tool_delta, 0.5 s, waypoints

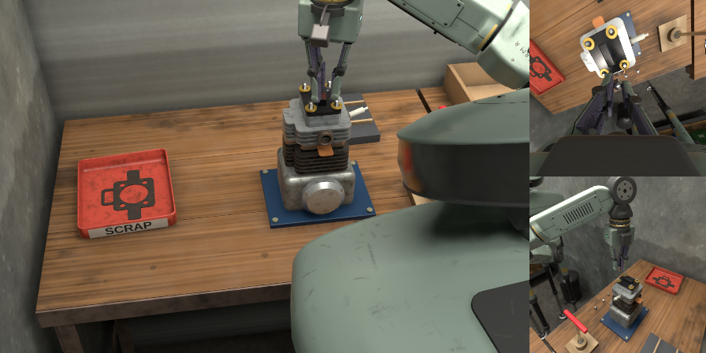R 86 575 857, 0 100 -1, 96 0 -28, 13. Base. Camera 846, -1 66 75, 100 2 0

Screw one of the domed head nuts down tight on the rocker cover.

R507473513500501494494 B500500500
